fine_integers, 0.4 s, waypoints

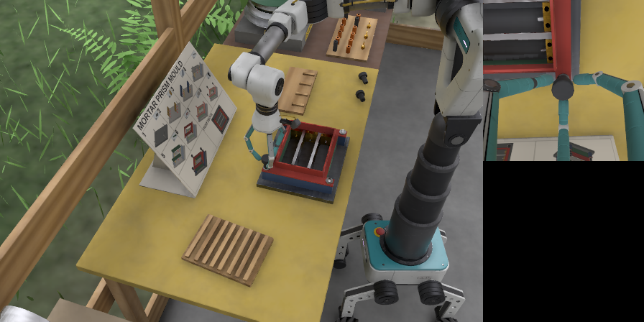R 536 60 102, 1 -1 -100, 75 66 0, 33, tips 0 -23 199, 20 11 199, -20 12 199. Base. Camera 536 1020 1166, 5 -67 -74, -100 -3 -4
53574,5980,10154,12844,28579,-42,3318,0,-2324,19895,1962,1131,19936,-1991,1168,19933,0,0,0

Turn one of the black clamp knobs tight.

53590,6021,10155,12492,28738,-36,1135,0,-458,19330,-412,-212,19083,425,-207,19091,2,5,0
